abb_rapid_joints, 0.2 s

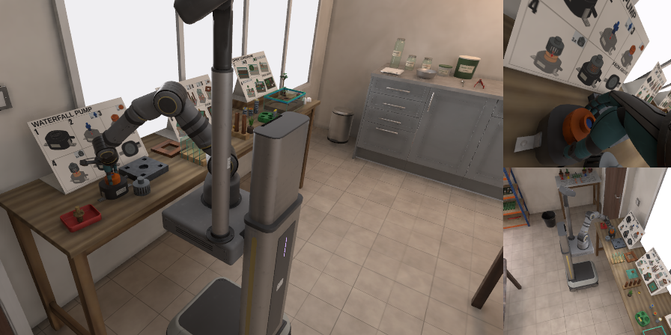R joints -44 29 -14 106 -44 44 106, 488 148 69, 0 0 -100, 74 -67 0, 67, tips 13 -1 104, 18 78 105, 4 79 105. Torso joints 514. Base. Camera -546 783 770, 46 -74 -49, -83 -55 6
MoveAbsJ [-43.9,29.2,-14.4,105.7,-43.7,43.8,106.0], vmax, fine, tool0;
g_MoveTo 66.7;
Set_thumb [13.0,-0.8,104.4];
Set_index [17.5,78.5,105.5];
Set_middle [3.5,78.5,105.2];
Set_torso [514.3];
Set_base [0.0,0.0,0.0];

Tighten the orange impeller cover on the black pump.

MoveAbsJ [-39.1,21.6,-14.4,117.4,-56.2,20.0,88.9], vmax, fine, tool0;
g_MoveTo 66.5;
Set_thumb [12.9,-0.8,104.5];
Set_index [18.0,79.1,105.4];
Set_middle [3.5,79.1,105.2];
Set_base [0.1,0.0,0.0];
